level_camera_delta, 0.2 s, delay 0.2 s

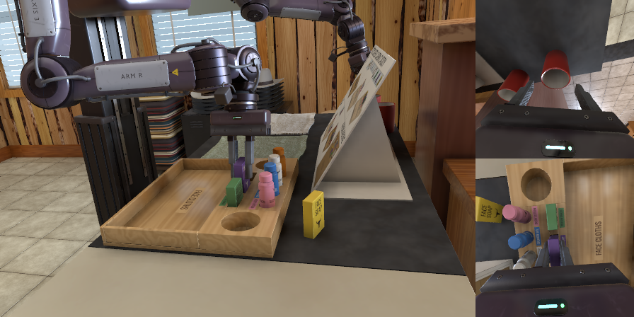R -17 268 692, -7 97 -25, -97 -1 26, 18. L 427 231 1266, 28 94 -20, 58 0 82, 84. Base. Camera 341, -3 33 95, 100 9 0

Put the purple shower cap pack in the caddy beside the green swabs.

R500503500500500500498 L500500500 B500500500
